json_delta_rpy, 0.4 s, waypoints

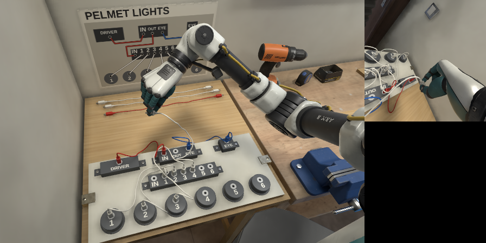R 477 -272 211, 24 27 -93, 11 95 30, 1, tips 15 35 124, 16 57 125, 7 45 63, -10 43 56, -22 42 51. Base. Camera 198 94 677, 30 -60 -74, -87 -49 4

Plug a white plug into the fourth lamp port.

{"arm": {"position": {"x": -75.0, "y": 40.3, "z": 61.4}, "rotation": {"roll": 5.6, "pitch": 15.0, "yaw": -2.9}, "grip": 0.00, "thumb": {"thumb_x": 1.1, "thumb_y": 10.7, "thumb_z": -3.2}, "index": {"index_x": 1.9, "index_y": -10.0, "index_z": -4.0}, "middle": {"middle_x": -0.1, "middle_y": 0.0, "middle_z": 0.4}, "ring": {"ring_x": 0.0, "ring_y": 0.1, "ring_z": 0.3}, "little": {"little_x": 0.7, "little_y": 0.1, "little_z": 0.4}}}
